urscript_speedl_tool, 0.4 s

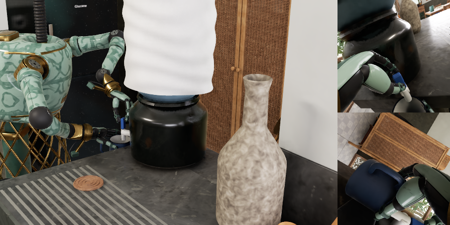R -179 736 1708, 92 34 -19, 21 -3 98, 73, tips 12 -6 104, 17 79 105, 3 80 105. L -161 636 1684, 2 87 -48, -87 26 42, 23, tips 13 -22 105, 18 -57 106, 3 -57 106. Camera 735, 0 34 94, 100 -1 0

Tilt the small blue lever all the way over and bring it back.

speedl(in_tool([0.001, 0.000, 0.000, 0.00, 0.00, 0.00]), a=5) # right
rq_move(72) # right
set_thumb([0.003, -0.003, 0.002]) # right
set_index([0.000, 0.000, 0.000]) # right
set_middle([0.000, 0.000, 0.000]) # right
speedl(in_tool([-0.001, 0.000, 0.004, 0.00, 0.00, 0.00]), a=5) # left
rq_move(207) # left
set_thumb([0.000, -0.010, -0.001]) # left
set_index([0.000, 0.009, -0.001]) # left
set_middle([0.000, 0.006, -0.001]) # left
